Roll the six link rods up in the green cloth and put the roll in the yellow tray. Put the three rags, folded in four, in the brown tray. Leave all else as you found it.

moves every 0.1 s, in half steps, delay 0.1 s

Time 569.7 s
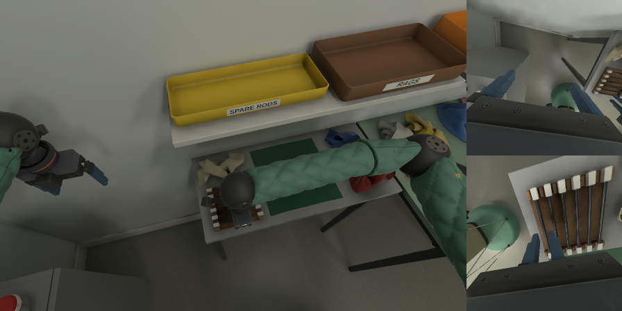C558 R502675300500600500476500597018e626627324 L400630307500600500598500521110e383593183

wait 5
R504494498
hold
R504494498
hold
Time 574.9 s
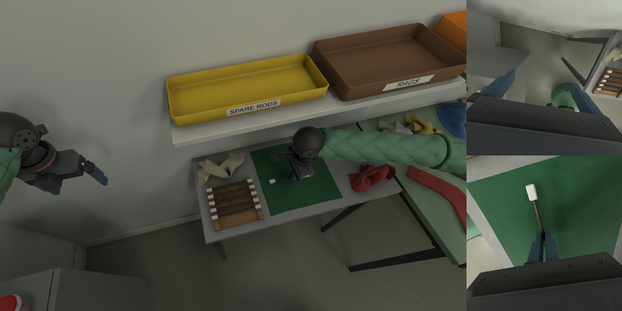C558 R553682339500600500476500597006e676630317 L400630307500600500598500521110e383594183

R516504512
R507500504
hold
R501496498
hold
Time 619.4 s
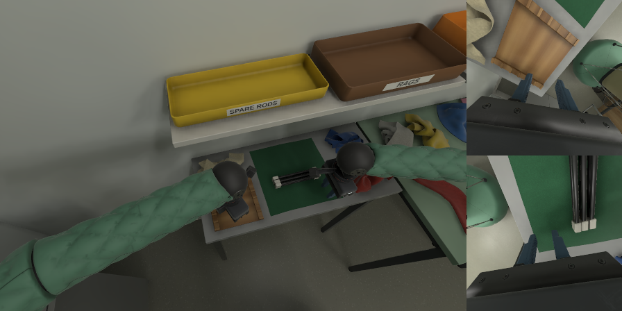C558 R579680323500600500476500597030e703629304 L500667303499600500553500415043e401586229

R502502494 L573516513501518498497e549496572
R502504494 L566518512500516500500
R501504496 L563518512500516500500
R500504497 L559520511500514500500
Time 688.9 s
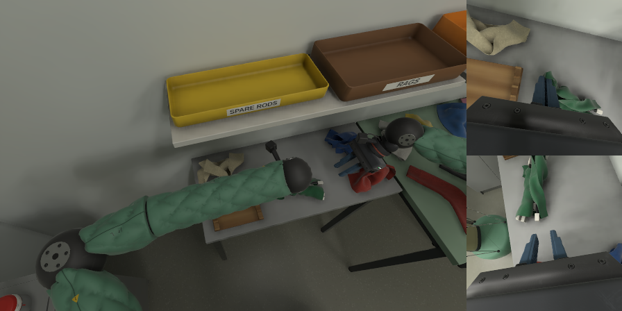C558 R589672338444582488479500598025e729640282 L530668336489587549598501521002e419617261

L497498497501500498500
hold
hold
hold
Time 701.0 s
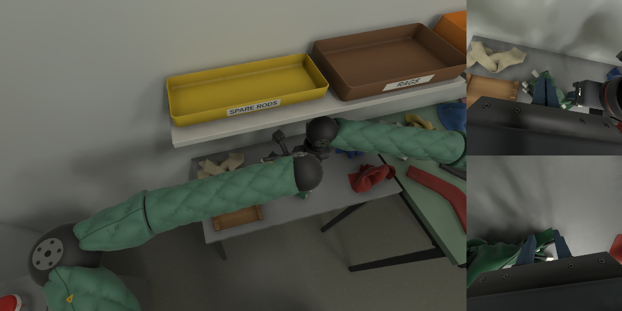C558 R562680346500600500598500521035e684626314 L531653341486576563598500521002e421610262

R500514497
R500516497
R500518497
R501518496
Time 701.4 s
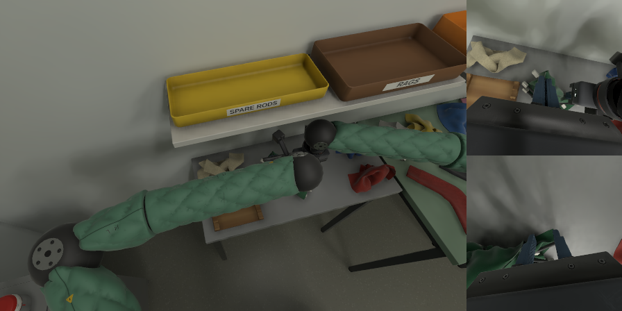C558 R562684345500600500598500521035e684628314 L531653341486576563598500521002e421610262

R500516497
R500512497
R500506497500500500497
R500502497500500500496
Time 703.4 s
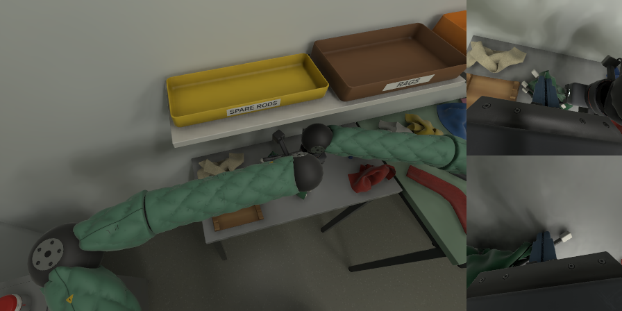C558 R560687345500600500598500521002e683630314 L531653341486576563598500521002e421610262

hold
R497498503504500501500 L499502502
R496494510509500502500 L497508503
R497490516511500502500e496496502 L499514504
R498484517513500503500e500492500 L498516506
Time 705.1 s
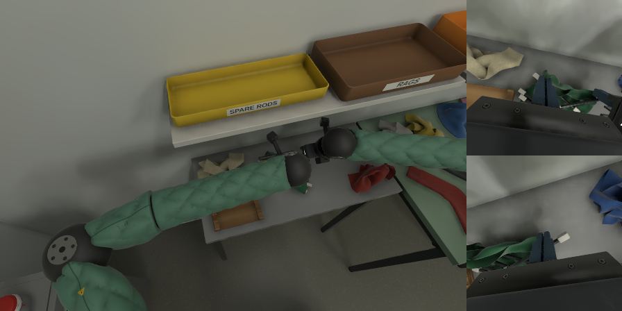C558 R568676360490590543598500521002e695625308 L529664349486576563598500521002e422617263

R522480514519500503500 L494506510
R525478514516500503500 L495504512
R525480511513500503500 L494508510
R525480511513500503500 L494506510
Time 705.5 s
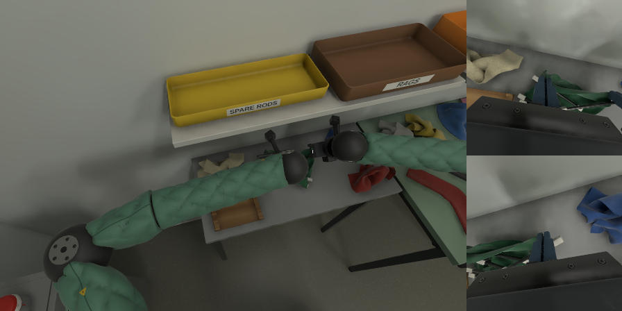C558 R573673363488584553598500521002e701625305 L528666352486576563598500521002e422617263

R526480509514500502500 L495504509
R526482509513500500500 L495502506
R525486508510502501500 L489502504
R522490508508502499500 L486502504
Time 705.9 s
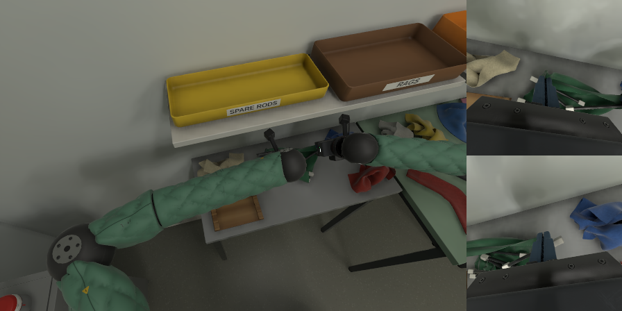C558 R577669365484578561597502522002e708625301 L529668354488576563598499520002e422619264

R518494507
R516496506
hold
hold
R509500502 L489500498
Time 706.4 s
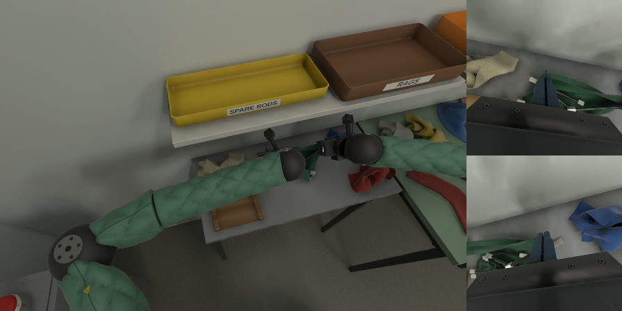C558 R578668365483576562597503523002e709626300 L529668355489576564598498519002e422619264

R502502501 L493502499
R497504503e481496513 L496504502
R495506503501504496500 L499506504
R495506503 L499508504
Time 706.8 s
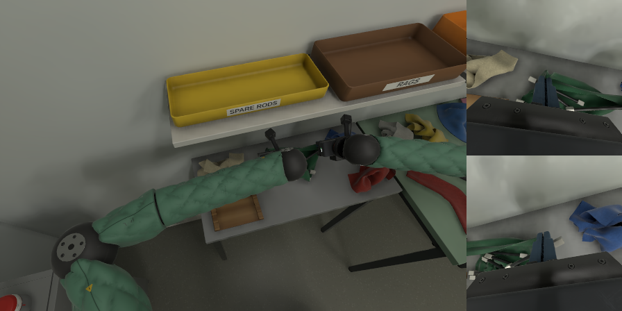C558 R577669366485576563598501522002e707625301 L530669356487576563598499520002e424620265

R496510505 L496510505
R498512509 L496512507
R496516510 L496516510
R497518513 L495518512
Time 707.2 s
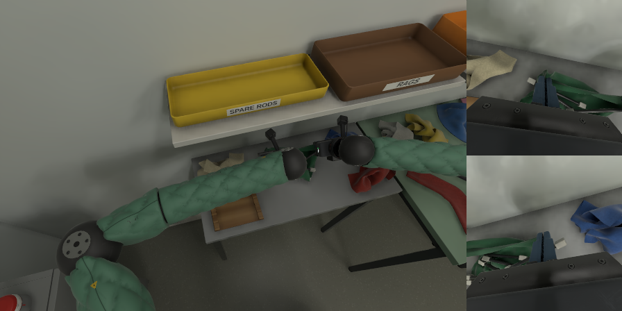C558 R576672367486576563598500521002e706626302 L530672357486576563598500521002e425622266

R495520515 L494520513e509510508
R495520515 L495520515e511514509
R495520515 L495520515e511518509
R497518513 L494518513e508518507
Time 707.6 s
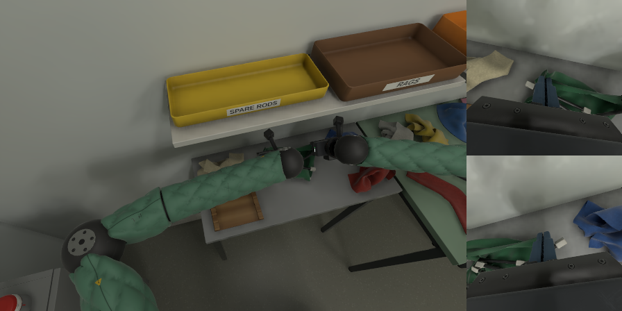C558 R575676370486576563598500521002e705628303 L529676360486576563598500521002e425623267

R495516512 L495516512
R495512509 L496512510
R498508506 L498508506
R499504502
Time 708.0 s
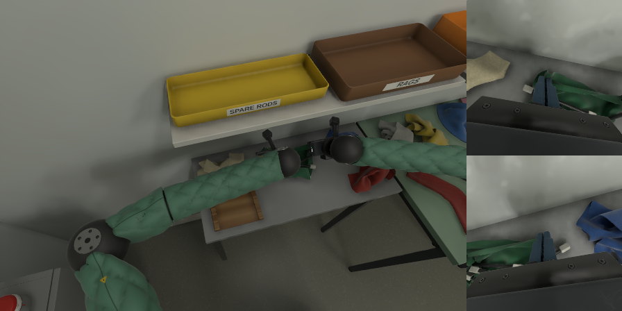C558 R575680373486576563598500521002e703630304 L528680363486576563598500521002e426625268

L498498499
R498496499
hold
hold
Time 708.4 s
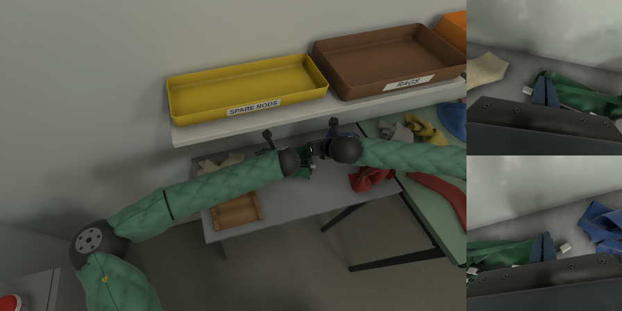C558 R575681374486576563598500521002e703630304 L528680364486576563598500521002e426625268

R498496499500500500510
R498496499500500500507 L497496497498500499500
R500496497500500500514 L498494496497500497500
L498492496497500495500
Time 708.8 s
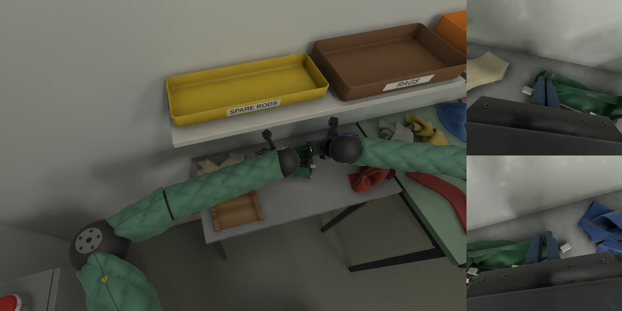C558 R575681374486576563598500521012e703630304 L528680364486577563598500521002e426625268

R500496497500500500509 L500492497497500495500
R498494499 L500492497497500495500
R500488497500498497511 L501492496497500495500
R500482494 L500492494497500492500
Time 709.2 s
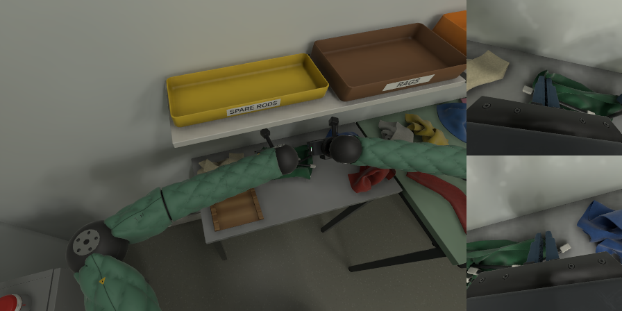C558 R575680374486577563598500521019e703630304 L528679364489579560598497521002e425625267

R499476492498496496500 L498494496497500492500
R499474492498494496500 L498496496495500490500
R502472491500494494500 L500498497494502489500
R502476491498494493500 L500498497493502486500
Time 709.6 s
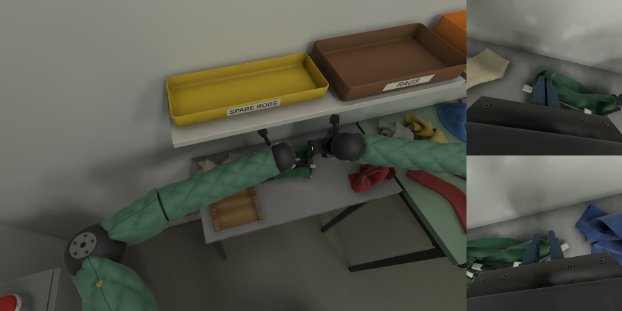C558 R575677373486578562597498524019e703628304 L528679363493581558597493521002e424626266

R501480490498494493500 L500496497493502483500
R500484487497492495500 L498496496493504481500
R502488486498490493500e496490502 L498496496493504481500
R502490483497488492500e496486502 L500498494491504479500
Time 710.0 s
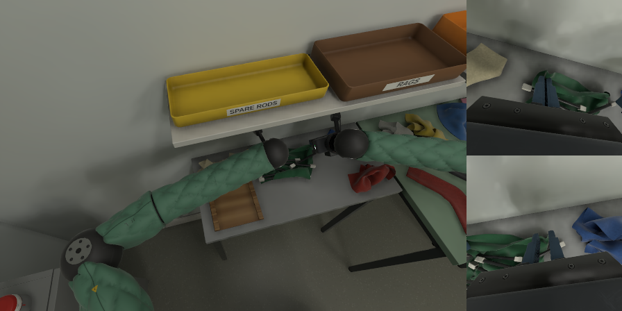C558 R576673371487579560596494529019e704625303 L528679363504584554597483520002e421629263

R503490481495484490500 L501498496491504477500
R506490478496482489500 L498498496493506475500e483524483
R504490477496480489500 L498496496493506475500
R505490473495476488500 L498494496491506477500
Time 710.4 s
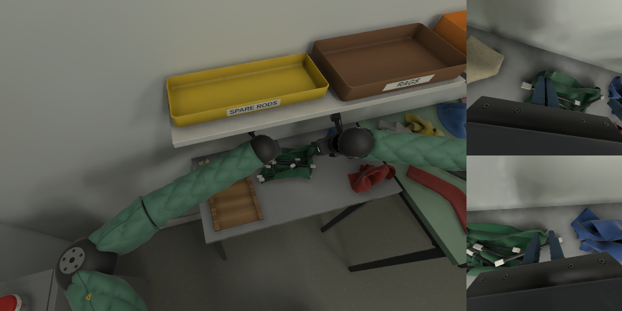C558 R576672367486582556591488541019e706622302 L528679362521585548593467518002e416633258

R506492471493474486500 L498496496491506477500
R506492471495474485500 L500496497491506477500
R508494470495474485500 L500496497491506477500
R508494467492472485500 L500496497493506478500
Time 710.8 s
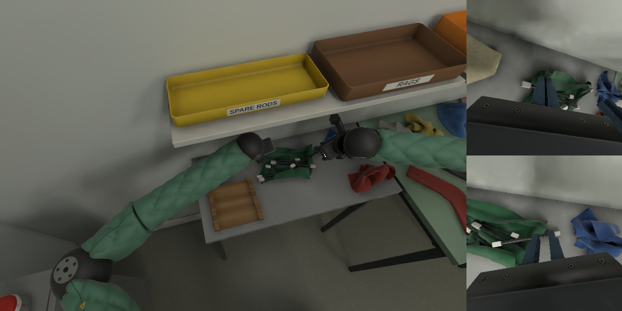C558 R578670362484585550580481557019e708619300 L528679362537584541587453517002e414638255

R508494467492470485500 L498496496494504479500
R509492465493468483500e498486499 L498496496494504482500
R509494465493468483500e498484499 L498494496495504485500
R509494465493468483500 L501496496495504488500
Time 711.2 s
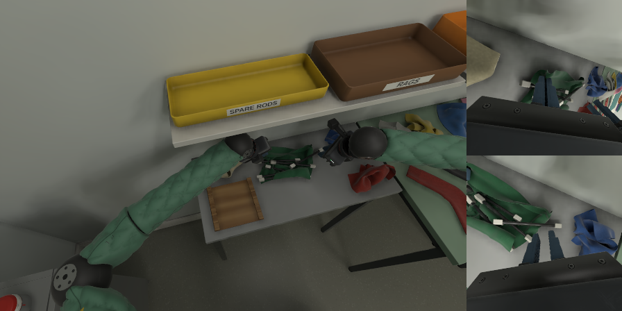C558 R580670356484589543565477572019e710617299 L528678362548580536581444517002e412642253

R510494467493470483500 L500496497496502489500
R510494467493470483500
R508494467492470485500
R508494467492470485500
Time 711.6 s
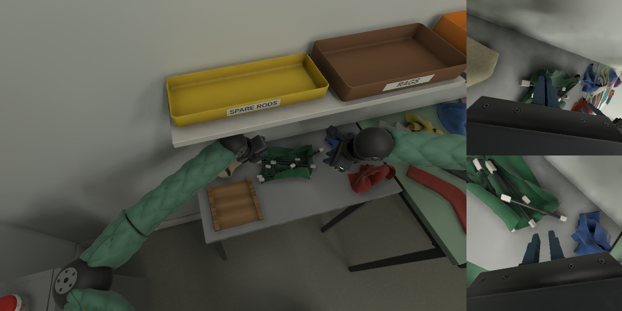C558 R582669349486593535545474586019e711614297 L528678361554577533577438517002e412645252

R509494468493472486500
R509496471493474486500
R508496472493474486500
R507494474495476488500e493490505
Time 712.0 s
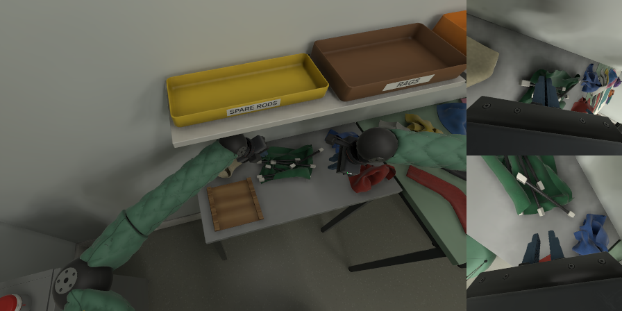C558 R584669342490596527521476595019e712613297 L528678361554577533577439517002e412645252

R507494474495478488500
R507494477496480489500
R504496480497482492500
R505496485497486492500
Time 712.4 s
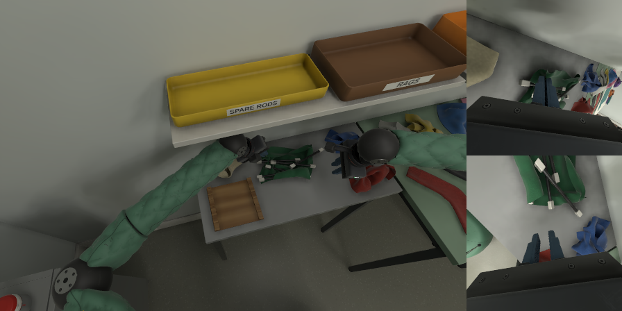C558 R585668338494597522504478597019e712610297 L528678361554577533577439517002e412644252

R503496487497490495500
R501496490498494496500
hold
hold
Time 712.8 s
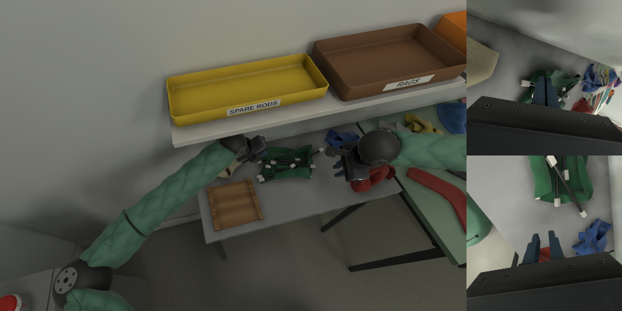C558 R586668336495598520497480598019e712610297 L528678361554577533577439517002e412644252

hold
L500496497500500500510
L500496497500500500507
hold
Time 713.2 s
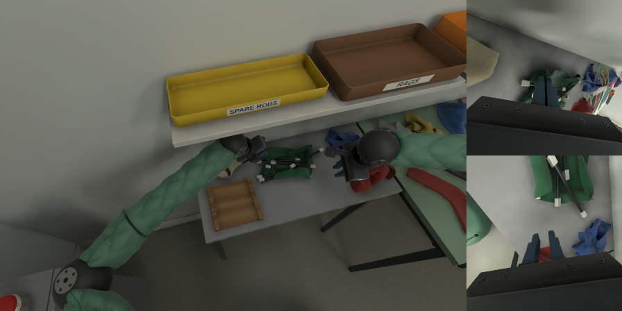C558 R586668336496598520497480598019e711610297 L528678361554577533577439517012e412644252

hold
L500498497500500500508
hold
hold
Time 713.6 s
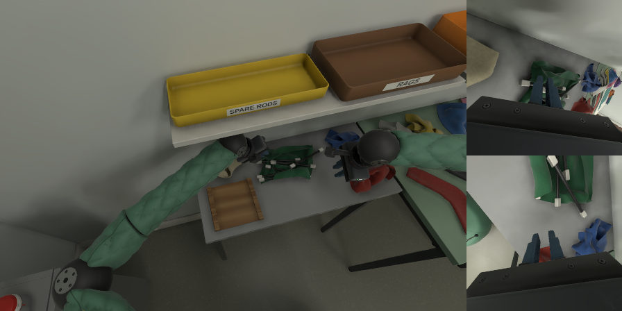C558 R586668336496598520497480598019e711610297 L528678361554577533577439517016e412644252

hold
L498496499
L495494496
L492490493502500501500
L489484488502500501503
L486480485502498501500
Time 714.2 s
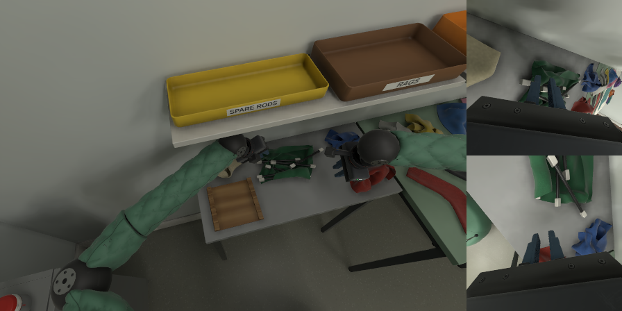C558 R586668336496598520497480598019e711610297 L527677361554577534577439517016e411644251

L480478483502498501500
R498498499500498500500 L479478482503498503500
R497500503 L476476479
R495502506498494499500 L474478478500500503500e486486485
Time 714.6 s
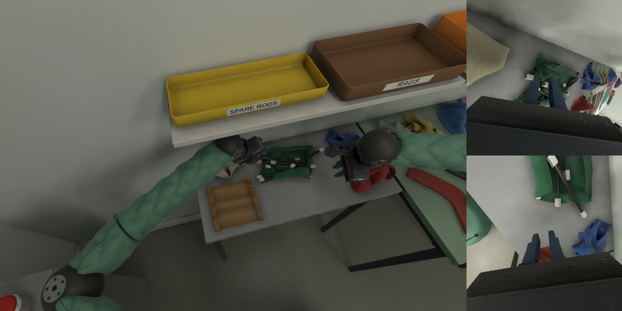C558 R586668336496598520496480598019e711610297 L523673357552578535578440517019e407642246

R489506509497490497500 L473480476500500503500
R487508512497486497500 L473482474499500504503
R486510517495484496500 L468486467499500504500
R483510520495484496500 L464486459499502507500
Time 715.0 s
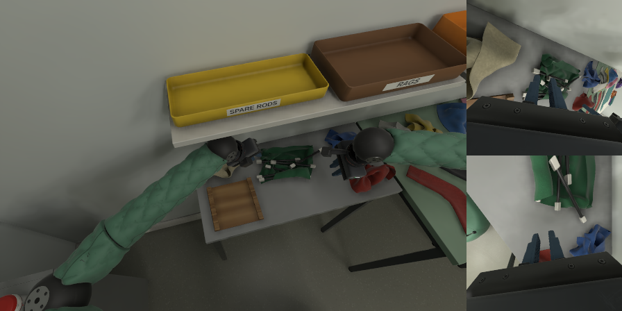C558 R584670339496598518488482598019e708611299 L518670353550579535579442517022e403638241

R482510521495482496500 L455488451498502509500
R482510521497482495500e468502522 L453486444496504510504
R483510522495482496500e469502521 L446488437495504512500
R482510521495482496500 L441488433494506513500
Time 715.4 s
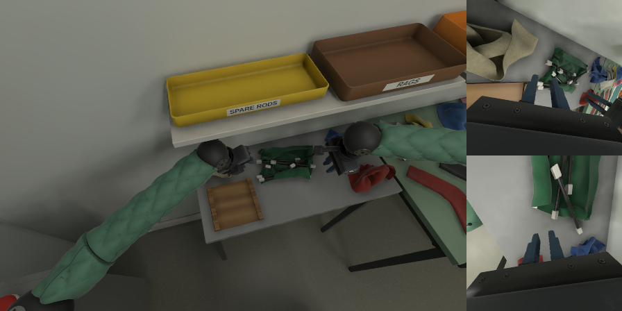C558 R580673343497599514475486596019e703611303 L508668342546582533583447516026e396635231

R486510519494484498500 L440492429494506513500
R486506517496488499500 L438490431494506513505e474484448
R487506515496490499500 L434490432494506516500e472478444
R488504516494490500500 L432490435494508516500
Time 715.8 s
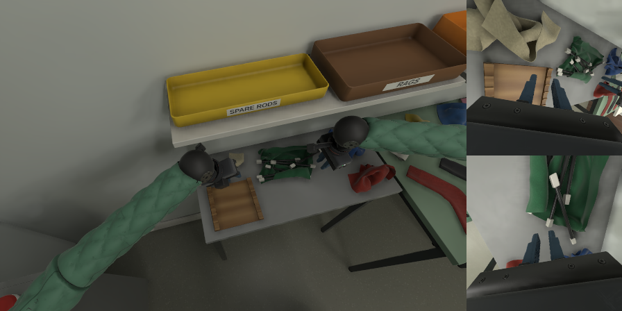C558 R577675347497599510466490593019e699612305 L497667330540587529588455515031e390632221

R487504518494490500500 L430494440491506516500
R486502519495490503500 L433492450493506515503
R487504518495490503500 L433492458493506515500
R490504518493490505500 L432494465494506513500
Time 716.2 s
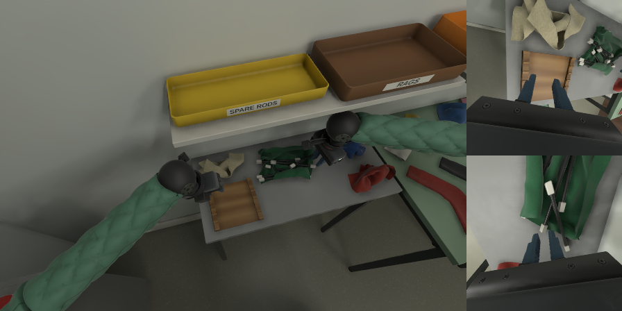C558 R574676351496600505459494591019e695613307 L482665317531592523593466513034e385629208

R488504516493490505500 L430494471493506515500
R488502516493492505500 L426496473491504513500e491492471
R488500516495492503500 L424496474491504513500e491490471
R490500515495492503500 L420496476491504513500e491494471
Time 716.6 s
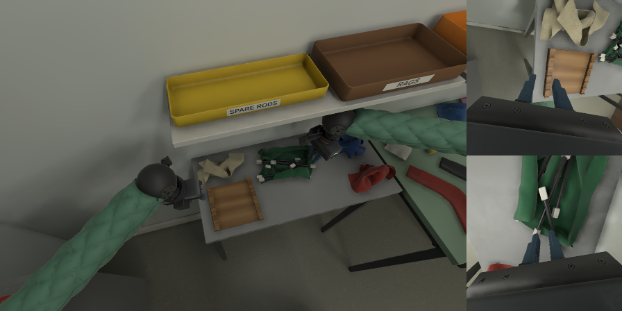C558 R571678355493600499452497588019e692616310 L465665310522596516597476511034e381626197

R492502512495494503500 L417494476491506516500e494498476
R495502512495496503500 L419496475490506515500e496498478
R496500507497496503500 L422494474490506515500e496494478
R496498505497496503500 L420494476491504513500
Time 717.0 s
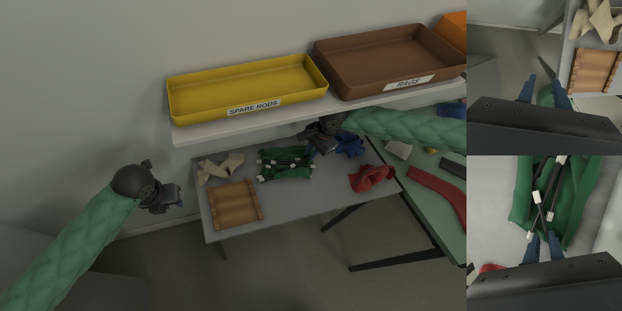C558 R569678358492600495449500586019e690617310 L450665306514598511599485508034e380626191

R500498500 L426494478491504513500
L433496479492504512500
L439496482492504512500
L451496484494502510500
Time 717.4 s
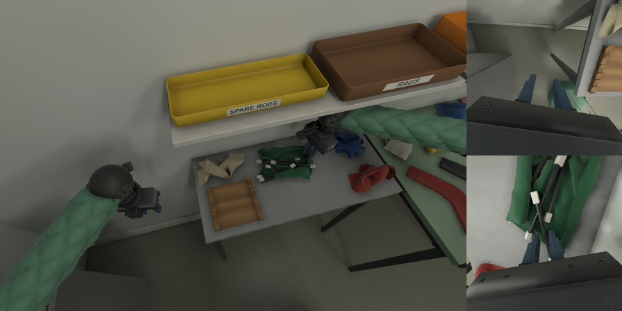C558 R569679359490599494447500585019e690618311 L434664302506600504600494506034e379625185

L461496487495502509500
L474496491
hold
hold
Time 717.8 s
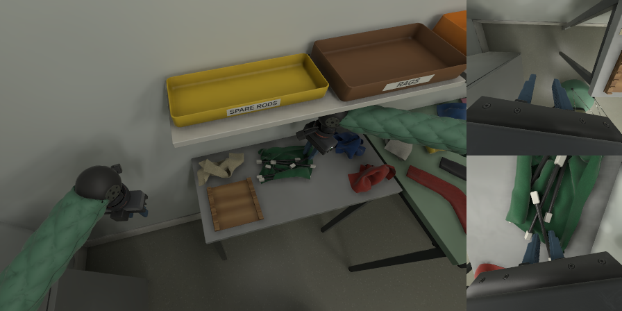C558 R568679359490599494447500585019e690618311 L425664299500600500600500504034e379625182

L503496500
hold
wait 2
R503496500 L506494500
hold
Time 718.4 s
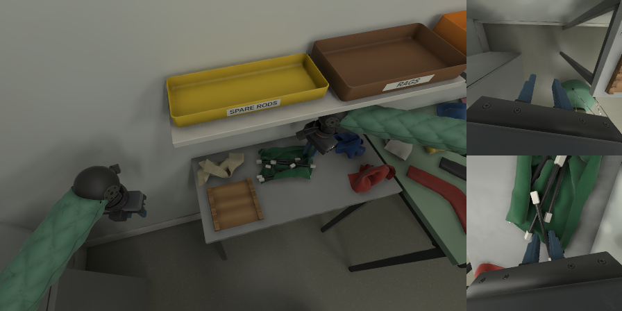C558 R569678359490599494447500585019e690618311 L425664299500600500600500504034e379625182

R504498498 L506496500
hold
hold
hold
Re489518506
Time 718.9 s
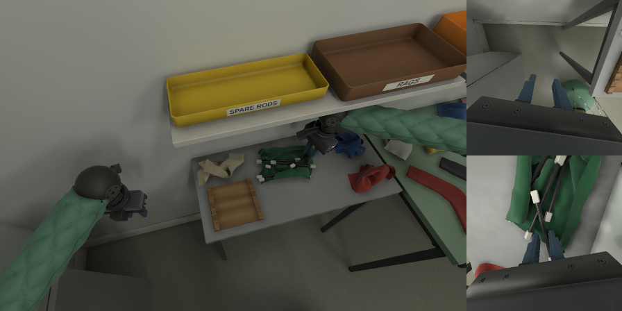C558 R569679359490599494447500585019e690618311 L425664299500600500600500504034e379625182

Re489534506
Re489552506 Le501500511
Re489560506 Le501500511
Re486550507
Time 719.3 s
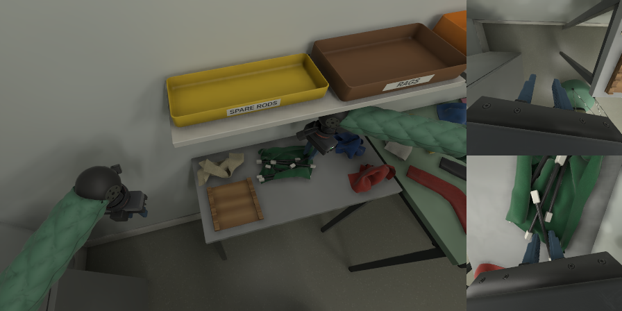C558 R569678359491599494447500585019e690624311 L425664299500600500600500504034e379625182

Re488540505
hold
hold
hold
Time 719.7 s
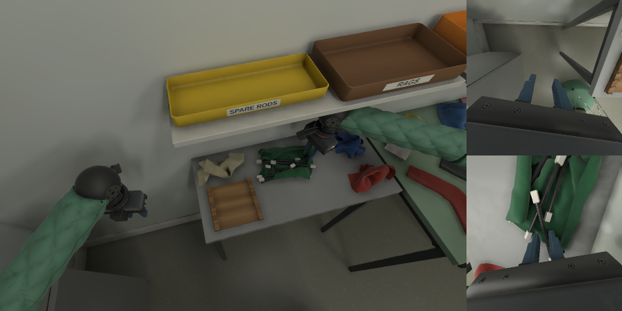C558 R569679359490599494447500585019e690630311 L425664299500600500600500504034e379625182

hold
R501502498
R501506498
R503512500
R503514500
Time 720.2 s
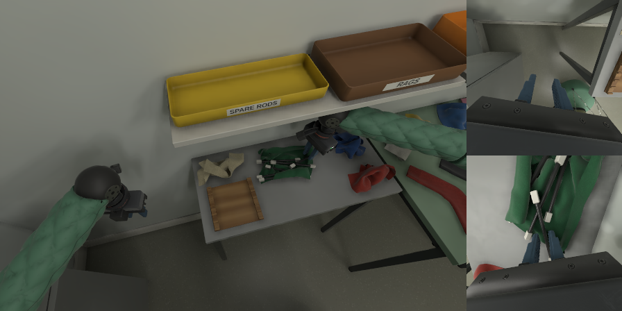C558 R569679359490599494447500585019e690630311 L425664299500600501600500504034e379625182

R501514498
R501512498
R501510498
R501506498
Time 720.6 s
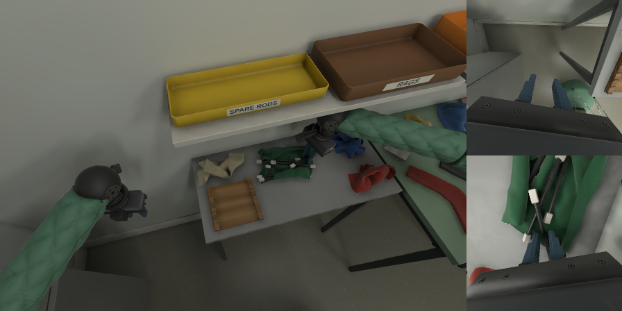C558 R569683359491599494447500585019e690632311 L425664299500600500600500504034e379625182

R501502498
R501498498500500500497
R501498498500500500491
R501498498500500500491
